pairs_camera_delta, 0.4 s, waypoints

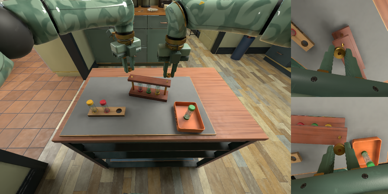R 101 -100 467, 0 67 74, 100 -4 4, 22. L -76 -132 496, 0 67 74, 78 -47 43, 22. Camera 1233, 0 -67 -75

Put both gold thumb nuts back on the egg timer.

R: position x=+2 y=-7 z=+4 rotation rx=+0.4 ry=+0.2 rz=-0.1 grip=-6 | L: position x=+7 y=-3 z=+3 rotation rx=+0.4 ry=+0.1 rz=-0.1 grip=-6
